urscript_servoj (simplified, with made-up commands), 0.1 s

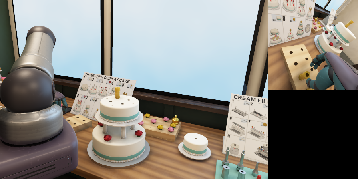R joints -71 72 17 52 -46 86 141, 272 545 916, 0 -1 -100, 70 -71 0, 36, tips 15 22 124, 24 73 126, 6 72 125, -10 40 66, -22 39 60. Torso joints 784. Base. Camera -14 -501 1343, 59 76 -28, 80 -60 4
servoj([-1.2439, 1.2538, 0.3014, 0.9074, -0.7970, 1.5038, 2.4608])
rq_move(160)
set_thumb([0.015, 0.022, 0.124])
set_index([0.024, 0.073, 0.126])
set_middle([0.006, 0.072, 0.125])
set_ring([-0.010, 0.040, 0.066])
set_little([-0.022, 0.039, 0.060])
set_torso([0.784])
set_base([0.000, 0.000, 0.0000])

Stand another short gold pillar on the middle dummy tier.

servoj([-1.2518, 1.2729, 0.3000, 0.8860, -0.7987, 1.5039, 2.4547])
set_thumb([0.015, 0.021, 0.124])
set_middle([0.007, 0.072, 0.125])
set_little([-0.021, 0.039, 0.060])
set_base([0.000, 0.000, -0.0001])
